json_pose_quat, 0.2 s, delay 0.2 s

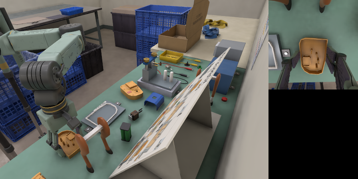R 744 -106 22, 0 0 -100, -12 -99 0, 68. Base. Camera 1103 -290 461, -41 70 -58, 87 49 -3
{"arm": {"position": [0.744, -0.106, 0.022], "rotation": [0.001, 0.998, -0.061, -0.001], "gripper": 0.068}, "base": [0.000, 0.000, 0.000]}

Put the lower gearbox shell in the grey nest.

{"arm": {"position": [0.746, -0.088, 0.055], "rotation": [-0.002, 0.986, -0.169, -0.002], "gripper": 0.067}}
